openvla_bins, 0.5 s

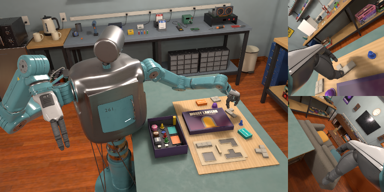R -260 116 724, 6 83 56, 44 48 -76, 96, tips 15 -12 123, 21 106 124, 4 106 125. L 552 59 1442, 6 83 56, -91 28 -31, 24, tips 15 -20 124, 15 -74 126, 6 -44 74. Base. Camera 958, -6 -83 -56

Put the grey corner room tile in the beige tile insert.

128 128 128 128 128 128 255 128 128 128 128 128 128 128 128 128 131 158 148 126 125 126 64 128 128 128 128 128 128 128 128 128 128 128 128
